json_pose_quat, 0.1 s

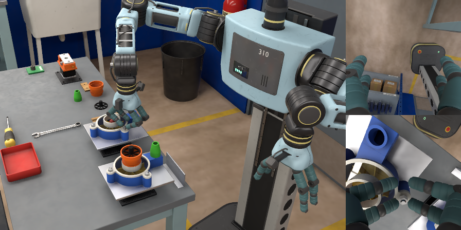R 441 -214 944, 0 1 -100, -36 93 1, 12, tips 19 -14 109, 19 14 109, -19 14 109, -19 -14 109. L 372 333 1046, 0 0 -100, 0 -100 0, 112, tips 19 66 131, 19 -66 131, -19 -66 131, -19 66 131. Base. Camera 1029 686 1682, -55 -64 -54, -77 64 3
{"right": {"position": [0.441, -0.214, 0.944], "rotation": [0.002, -0.183, 0.983, 0.004], "gripper": 0.012, "thumb": [0.019, -0.014, 0.109], "index": [0.019, 0.014, 0.109], "middle": [-0.019, 0.014, 0.109], "ring": [-0.019, -0.014, 0.109]}, "left": {"position": [0.372, 0.333, 1.046], "rotation": [0.001, 1.000, 0.001, -0.001], "gripper": 0.112, "thumb": [0.019, 0.066, 0.131], "index": [0.019, -0.066, 0.131], "middle": [-0.019, -0.066, 0.131], "ring": [-0.019, 0.066, 0.131]}, "base": [0.000, 0.000, 0.000]}

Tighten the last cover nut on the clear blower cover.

{"right": {"position": [0.443, -0.217, 0.943], "rotation": [0.001, -0.262, 0.965, 0.003], "thumb": [0.019, -0.014, 0.108], "ring": [-0.019, -0.015, 0.109]}, "left": {"position": [0.372, 0.334, 1.045]}}
